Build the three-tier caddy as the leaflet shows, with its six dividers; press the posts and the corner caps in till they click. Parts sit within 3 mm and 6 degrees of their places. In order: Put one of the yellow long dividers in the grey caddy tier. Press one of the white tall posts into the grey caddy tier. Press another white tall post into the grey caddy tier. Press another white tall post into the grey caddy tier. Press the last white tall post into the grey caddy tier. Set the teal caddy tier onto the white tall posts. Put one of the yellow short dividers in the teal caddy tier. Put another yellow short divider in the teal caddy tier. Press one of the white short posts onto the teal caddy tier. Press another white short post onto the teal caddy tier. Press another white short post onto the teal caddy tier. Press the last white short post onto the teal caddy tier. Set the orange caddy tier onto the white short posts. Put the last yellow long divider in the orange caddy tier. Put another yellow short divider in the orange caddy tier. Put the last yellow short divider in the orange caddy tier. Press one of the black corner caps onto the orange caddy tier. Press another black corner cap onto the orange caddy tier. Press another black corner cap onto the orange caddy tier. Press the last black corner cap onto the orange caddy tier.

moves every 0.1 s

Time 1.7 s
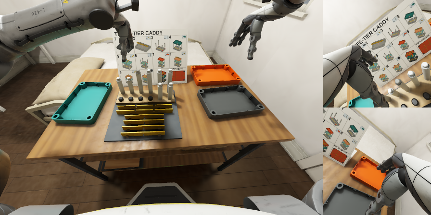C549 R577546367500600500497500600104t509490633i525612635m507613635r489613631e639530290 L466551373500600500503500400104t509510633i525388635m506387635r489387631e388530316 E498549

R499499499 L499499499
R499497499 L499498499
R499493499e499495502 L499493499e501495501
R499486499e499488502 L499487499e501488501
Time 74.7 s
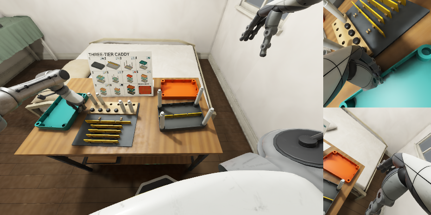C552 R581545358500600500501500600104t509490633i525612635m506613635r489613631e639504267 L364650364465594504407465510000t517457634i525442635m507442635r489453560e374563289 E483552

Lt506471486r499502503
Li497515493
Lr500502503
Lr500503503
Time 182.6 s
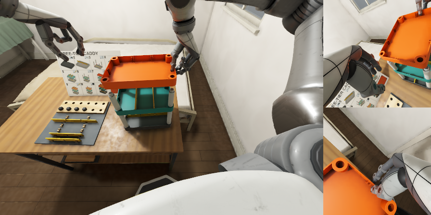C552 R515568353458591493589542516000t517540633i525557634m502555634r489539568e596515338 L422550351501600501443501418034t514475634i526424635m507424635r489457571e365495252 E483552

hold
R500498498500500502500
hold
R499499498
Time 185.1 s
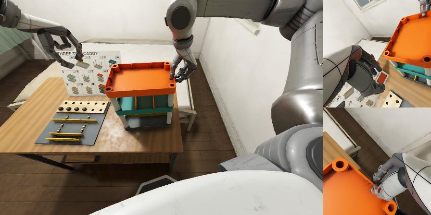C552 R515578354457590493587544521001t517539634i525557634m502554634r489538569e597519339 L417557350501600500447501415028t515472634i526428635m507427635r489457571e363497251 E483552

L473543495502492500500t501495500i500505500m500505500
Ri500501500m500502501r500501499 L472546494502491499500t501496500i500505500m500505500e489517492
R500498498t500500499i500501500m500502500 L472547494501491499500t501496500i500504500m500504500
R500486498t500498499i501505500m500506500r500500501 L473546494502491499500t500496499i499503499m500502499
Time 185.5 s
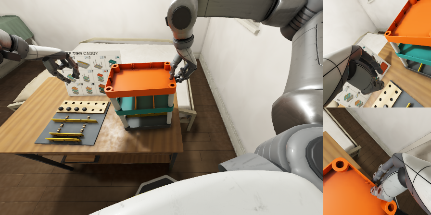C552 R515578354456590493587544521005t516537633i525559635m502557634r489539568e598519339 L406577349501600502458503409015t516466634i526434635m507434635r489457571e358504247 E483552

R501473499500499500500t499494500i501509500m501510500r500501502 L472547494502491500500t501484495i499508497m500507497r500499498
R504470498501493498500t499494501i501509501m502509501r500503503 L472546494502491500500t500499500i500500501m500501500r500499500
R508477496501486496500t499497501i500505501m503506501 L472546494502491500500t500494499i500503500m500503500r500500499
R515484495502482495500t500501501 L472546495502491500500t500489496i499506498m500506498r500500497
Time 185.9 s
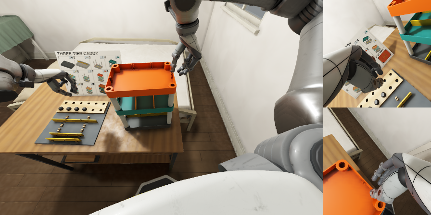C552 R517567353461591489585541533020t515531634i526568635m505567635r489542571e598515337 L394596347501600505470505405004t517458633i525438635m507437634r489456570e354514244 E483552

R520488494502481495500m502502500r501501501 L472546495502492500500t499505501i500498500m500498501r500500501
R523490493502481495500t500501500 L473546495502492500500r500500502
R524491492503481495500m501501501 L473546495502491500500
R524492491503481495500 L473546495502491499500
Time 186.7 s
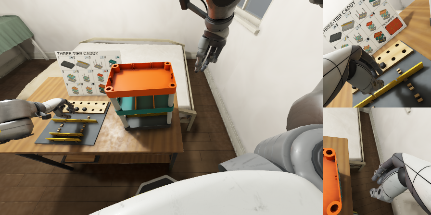C552 R537561347482597481559526577019t516533634i526568635m506569636r490543571e615511323 L371635343501600508494508401013t516464634i525435635m507435635r489456571e347543240 E483552

R525492491504481497500 L484530497502495500500e500528498
R525492491504481497500 L491516498
R525492491505481497500
R525493494505481497500 L501499500
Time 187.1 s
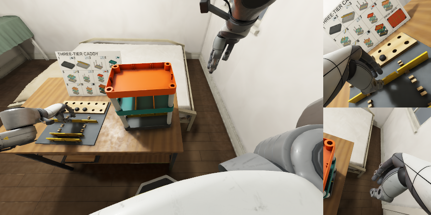C552 R548558343492598484536518592019t516533634i526568635m506569636r490543571e626511310 L368641343501600509497509401013t516464634i525435635m507435635r489456571e347550239 E483552

R525492498505481498500
R526492500505482499500
R527492499505482499500
R528492495505481499500
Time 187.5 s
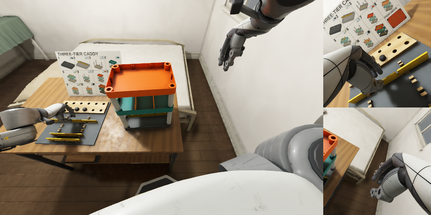C552 R558555344498599489511511599019t516533634i526568635m506569636r490543571e636512293 L368641343500600510497510401013t516464634i525435635m507435635r489456571e347550239 E483552

R528492492505481499500
R527492488506481500500
R526492485506481501500e514510440
R523493481505482501500e510513445
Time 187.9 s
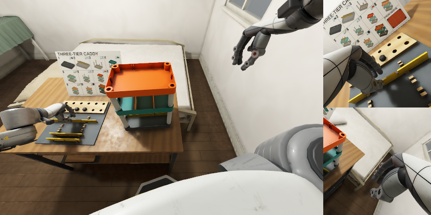C552 R569552339500600497483503599019t516533634i526568635m506569636r490543571e643514269 L368641343500600510497510401013t516464634i525435635m507435635r489456571e347550239 E483552

R520494481504484501500
R512496487503490501500
hold
R500499499 L500500500
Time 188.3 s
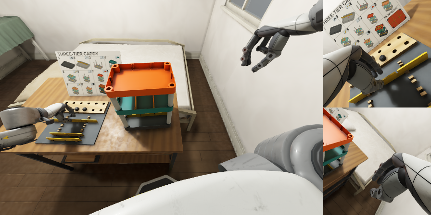C552 R573551336499600501472499596019t516533634i526568635m506568636r490543571e645518255 L368641344500600510497510401013t516464634i525435635m507435635r489456571e346550240 E483552

hold
hold
hold
L501498498
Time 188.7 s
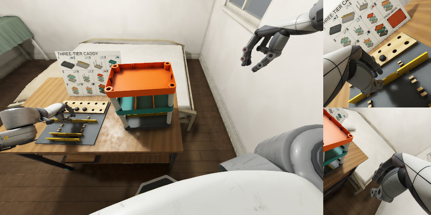C552 R573551335499600501472499596019t516533634i526568635m506568636r490543571e645518255 L368641343500600510497510401013t516464634i525435635m507435635r489456571e347550239 E483552

R501500499 L501498499
R501500499 L500498499
hold
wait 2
L501505500
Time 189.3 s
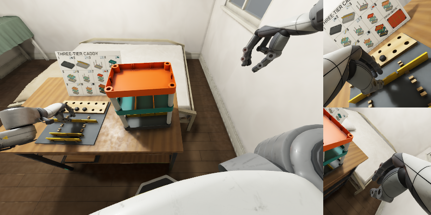C552 R573551335499600501472499596019t516533634i526568635m506568636r490543571e645518255 L368641343500600510497510401013t516464634i525435635m507435635r489456571e347550239 E483552

L502511500
L501514499
L500512499
L500507499501499500500
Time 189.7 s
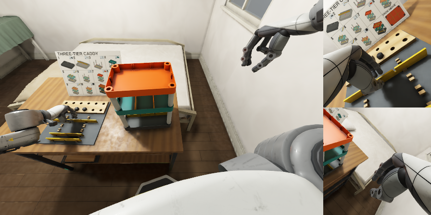C552 R573551335499600500472499596019t516533634i526568635m506568636r490543571e645518255 L368646343500600509497509400013t516464634i525435635m507435635r489456571e347554240 E483552

hold
hold
hold
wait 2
L500500500
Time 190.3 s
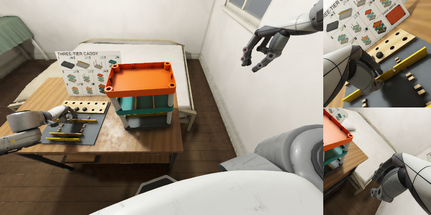C552 R573551335499600501472499596019t516533634i526568635m506568636r490543571e645518255 L368646344500599510498510401013t516464634i525435635m507435635r489456571e347556239 E483552

hold
hold
hold
L500501499t500498500i500503500m500503500
L500502499t501496500i500504500m500505500
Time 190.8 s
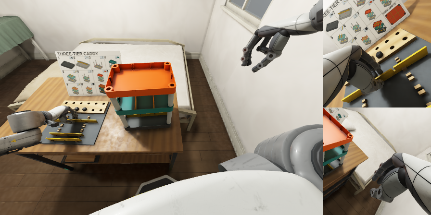C552 R573551335499600501472499596019t516533634i526568635m506568636r490543571e645518255 L368647344500599510498510401011t516463634i525437635m507436635r489456571e347556240 E483552

L500502499i500505500m500505500
L500501499t501497500i500505500m500505500
Lt500497501i500505500m500505500
Li500505500m500505500
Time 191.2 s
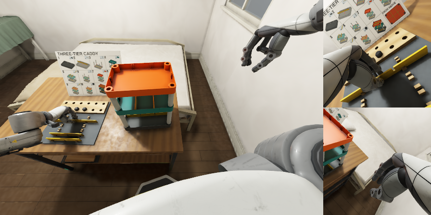C552 R573551335499600501472499596019t516533634i526568635m506568636r490543571e645518255 L368648344500599510498510401002t517460635i526442636m507442636r489456571e347557240 E483552

Lt500497499i500502499m500502499
Lt501488495i499505497m499505496r500500497
L501500499t502480492i498508496m499508495
Lt502479491i497510496m499510495r500500497
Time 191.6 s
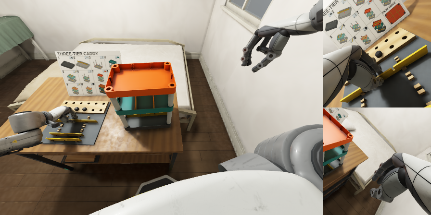C552 R573551335499600500472499596019t516533634i526568635m506568636r490543571e645518255 L368648344500599510498510401000t517458634i526443635m506443635r489456569e347557240 E483552

Lt502479491r500500497
Lt502480492i497511496r500500497
Lm500511495r500503499
hold
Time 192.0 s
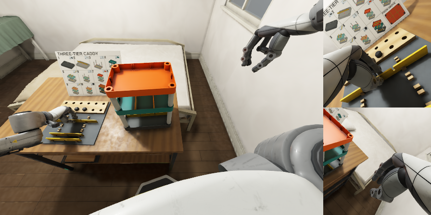C552 R573551335499600501472499596019t516533634i526568635m506568636r490543571e645518255 L368648344500599510497510401000t517458634i525443635m508443635r489458566e347557240 E483552

hold
Lr500502502
L500499499i498510496
Lr500502502
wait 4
L500488499
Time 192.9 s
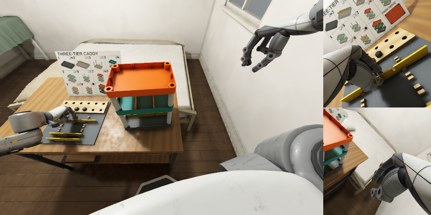C552 R573551335499600501472499596019t516533634i526568635m506568636r490543571e645518255 L368648344500599510498510401000t517458634i526443635m508443635r489462569e347557240 E483552

L500476499
L500465499
L501459499
L501451499
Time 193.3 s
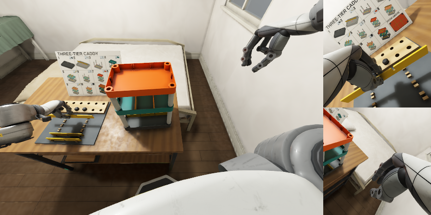C552 R573551335499600501472499596019t516533634i526568635m506568636r490543571e645518255 L368633344500599511498511401000t517458634i526443635m508443635r489462569e346547238 E483552

L501445499e503454498
L501441499e504452494
L500439499e505458491
L501440499e506463491
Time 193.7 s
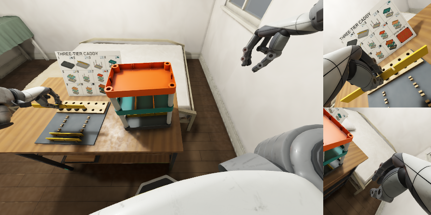C552 R573551335499600500472499596019t516533634i526568635m506568636r490543571e645518255 L368609344500599511498511401000t517458634i526443635m508443635r489462569e347529234 E483552

L501441499
L501441500
L501440500
L502440499
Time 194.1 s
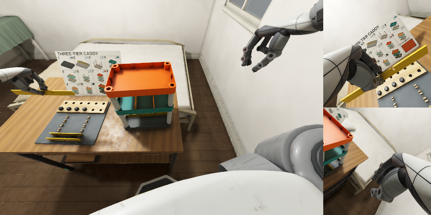C552 R573551335499600500472499596019t516533634i526568635m506568636r490543571e645518255 L368585344500599511498511401000t517458634i526443635m508443635r489462569e350517229 E483552

L505441499
L515445501
L528453503e507482508
L543468505499499501500
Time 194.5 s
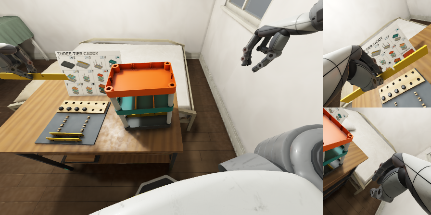C552 R573551335499600501472499596019t516533634i526568635m506568636r490543571e645518255 L376565345500599511498511401000t517458634i526443635m508443635r489462569e352510228 E483552

L553483506
L557495506500499500500
L558499506500499500500
L558502505500498500500e510491535
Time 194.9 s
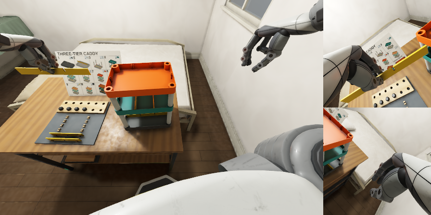C552 R573551335499600500472499596019t516533634i526568635m506568636r490543571e645518255 L400562347499600510500510400000t517458634i526443635m508443635r489462569e355507238 E483552

L558502505
L558501505
L558501506500499499500
L558502506e522491545
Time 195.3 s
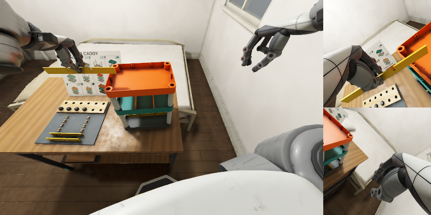C552 R573551335499600501472499596019t516533634i526568635m506568636r490543571e645518255 L424563350499600510502510400000t517458634i526443635m508443635r489462569e360503254 E483552

L557502505500499500500e526489545
L558501504500499500500e530490546
L558501505e533492545
L557501505500499500500e537492544
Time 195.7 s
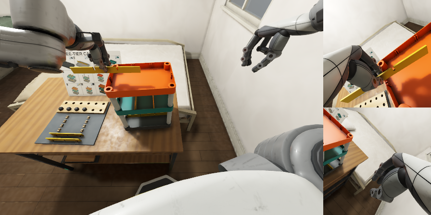C552 R573551335499600500472499596019t516533634i526568635m506568636r490543571e645518255 L448565353499600509503509400000t517458634i526443635m508443635r489462569e372499272 E483552

L557502505500499500500e541493543
L557502505501499499500e544494540
L555502505501499499500
L547503504
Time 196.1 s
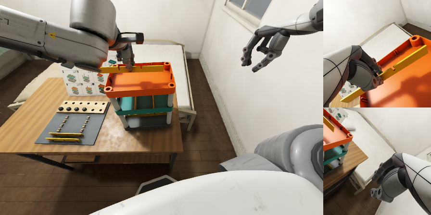C552 R573551335499600500472499596019t516533634i526568635m506568636r490543571e645518255 L471566355499600510505510401000t517458634i526443635m508443635r489462569e390496289 E483552

L537504502500499500500
L521503500
hold
hold
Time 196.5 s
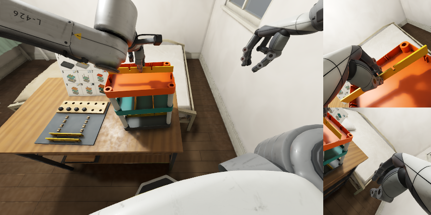C552 R573551335499600500472499596019t516533634i526568635m506568636r490543571e644518255 L479567356499600509506509401000t517458634i526443635m508443635r489462569e398496295 E483552

hold
hold
hold
L498502500501498500500
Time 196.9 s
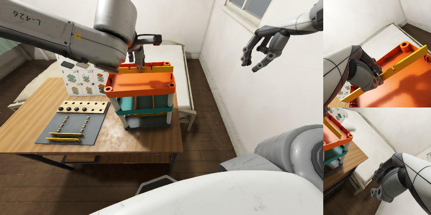C552 R573551335499600500472499596019t516533634i526568635m506568636r490543571e645518255 L479567356499600510506510401000t517458634i526443635m508443635r489462569e398496295 E483552

L497504500501497500500
L497506500
L498506499500499500500
L499505498
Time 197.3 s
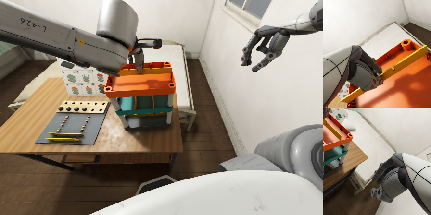C552 R573551335499600500472499596019t516533634i526568635m506568636r490543571e645518255 L478570356499600510509510401000t517458634i526443635m508443635r489462569e399498296 E483552

L500503496
L500501495
L499501496
L499502499
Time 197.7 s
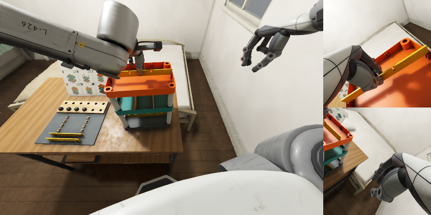C552 R573551335499600500472499596019t516533634i526568635m506568636r490543571e645518255 L478571355499599510509510401000t517458634i526443635m508443635r489462569e398499296 E483552

L499501502
L499501500
L499500497
L499501497
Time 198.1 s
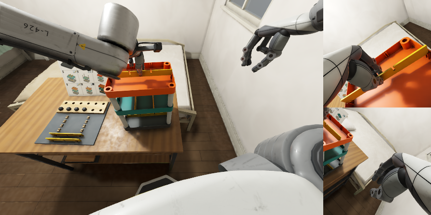C552 R573551335499600500472499596019t516533634i526568635m506568636r490543571e645518255 L478571356499600510509510401000t517458634i526443635m508443635r489462569e398499297 E483552

hold
L500500499
hold
hold
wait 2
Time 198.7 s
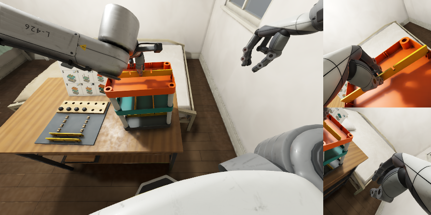C552 R573551335499600500472499596019t516533634i526568635m506568636r490543571e645518255 L478572356499600510509510401000t517458634i526443635m508443635r489462569e399499297 E483552

hold
L498499498
hold
hold
hold
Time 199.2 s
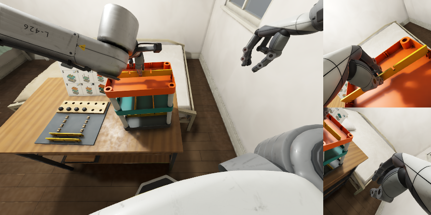C552 R573551335499600500472499596019t516533634i526568635m506568636r490543571e645518255 L478572356499599510509510401000t517458634i526443635m508443635r489462569e398499297 E483552

L499505498e502501502
L499510498
L499512498
L499511498
